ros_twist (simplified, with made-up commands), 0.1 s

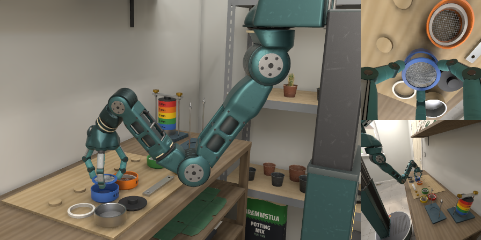R 479 178 71, 0 0 -100, -100 -1 0, 66, tips 0 -41 152, 36 21 152, -36 21 152. Base. Camera -184 979 509, 45 -86 -25, -88 -47 2

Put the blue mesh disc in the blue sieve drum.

twist: {linear: {x: -0.002, y: 0.005, z: -0.021}, angular: {x: 0.00, y: 0.00, z: 0.00}}
gripper: {position: 0.051}
thumb: {thumb_x: 0.000, thumb_y: 0.000, thumb_z: 0.000}
index: {index_x: 0.000, index_y: 0.000, index_z: 0.000}
middle: {middle_x: 0.000, middle_y: 0.000, middle_z: 0.000}
cmd_vel: {linear: {x: 0.000, y: 0.000}, angular: {z: 0.00}}
